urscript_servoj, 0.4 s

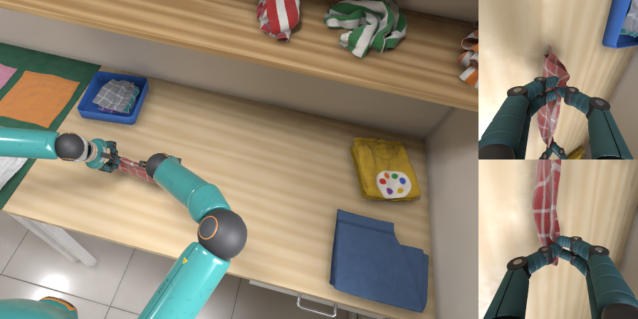R joints 142 57 -120 100 92 -45 67, 622 -115 895, 43 11 -90, 90 5 44, 0, tips 0 -4 142, 12 6 144, -12 7 145. L joints 136 55 -108 99 84 -55 -102, 620 86 897, 45 -8 -89, 89 4 45, 0, tips 0 5 142, 12 -7 144, -12 -6 144. Torso joints 380. Base. Camera 141 -401 1842, 53 8 -84, 25 -97 6
servoj([2.4846, 0.9923, -2.0949, 1.7370, 1.6120, -0.7840, 1.1729]) # right
rq_move(255) # right
set_thumb([0.000, -0.004, 0.142]) # right
set_index([0.012, 0.006, 0.144]) # right
set_middle([-0.012, 0.007, 0.145]) # right
servoj([2.3658, 0.9579, -1.8861, 1.7325, 1.4694, -0.9526, -1.7757]) # left
rq_move(255) # left
set_thumb([0.000, 0.005, 0.142]) # left
set_index([0.012, -0.007, 0.144]) # left
set_middle([-0.012, -0.006, 0.144]) # left
set_torso([0.380])
set_base([0.000, 0.000, 0.0000])

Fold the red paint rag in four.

servoj([2.5009, 1.0115, -2.1603, 1.8857, 1.4227, -0.7252, 1.3880]) # right
set_thumb([0.000, 0.015, 0.129]) # right
set_index([0.012, -0.010, 0.135]) # right
set_middle([-0.012, -0.010, 0.136]) # right
servoj([2.3549, 0.9709, -1.9147, 1.8746, 1.3130, -0.9468, -1.5911]) # left
set_thumb([0.000, -0.015, 0.129]) # left
set_index([0.012, 0.011, 0.136]) # left
set_middle([-0.012, 0.011, 0.135]) # left
